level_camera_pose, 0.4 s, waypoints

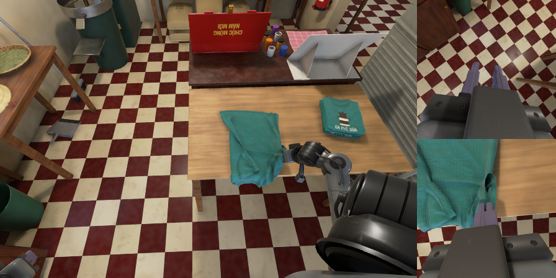R 341 779 399, -1 90 43, 99 -4 11, 3. L -449 564 -1, -44 82 37, 69 5 72, 28. Base. Head -52 58. Camera 1676, 0 85 53, 100 0 0
R585695350499590543599496511003 L388641250456582537569505572028 B500500500 E500500

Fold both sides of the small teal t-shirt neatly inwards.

R575690351499590544600504496000
